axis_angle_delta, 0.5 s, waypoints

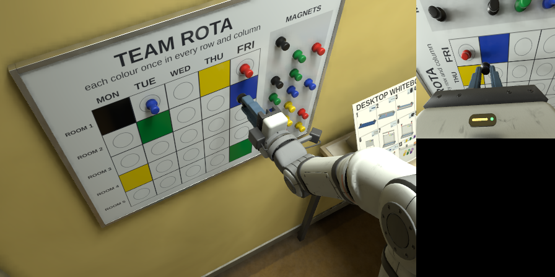R 607 97 1254, 94 33 -1, -1 1 -100, 19. Camera 19 246 1880, 63 -5 -78, -13 -99 -4

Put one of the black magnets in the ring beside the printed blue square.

position: 1.3 5.6 -2.6; rotation: -0.07 0.23 0.97 0.2; gripper: 1.8
